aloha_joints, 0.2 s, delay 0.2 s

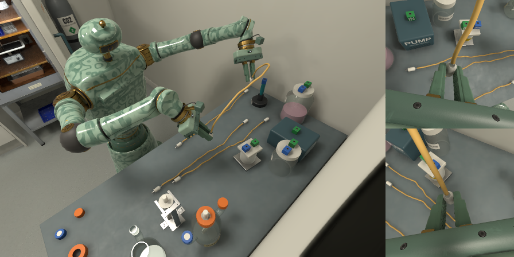R joints 121 29 -88 82 103 -76 54, 706 -91 237, 59 29 -75, 43 -90 -1, 14. L joints 119 35 -76 54 132 -95 4, 730 248 280, 43 -45 -78, -72 -70 1, 14. Torso joints 184. Base. Camera 921 -489 772, -39 55 -74, 85 52 -6
[2.085, 0.616, -1.329, 0.936, 2.301, -1.658, 0.072, 0.13, 2.115, 0.501, -1.543, 1.438, 1.792, -1.327, 0.938, 0.13, 0.184, 0.000, 0.000, 0.000]

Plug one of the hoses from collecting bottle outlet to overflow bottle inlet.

[2.089, 0.610, -1.329, 0.922, 2.299, -1.663, 0.070, 0.00, 2.111, 0.493, -1.543, 1.433, 1.774, -1.318, 0.945, 0.00, 0.184, 0.000, 0.000, 0.000]
